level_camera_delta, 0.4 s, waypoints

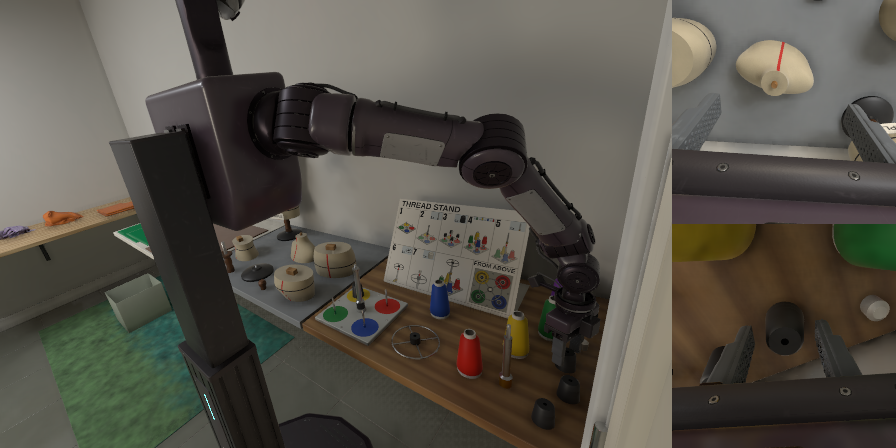R 433 605 572, 0 100 0, 88 0 47, 54. L -273 353 1284, 0 100 0, -73 0 68, 110. Base. Camera 645, -5 37 93, 99 14 0

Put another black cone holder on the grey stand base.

R500500500500500500476 L500500500 B500500500
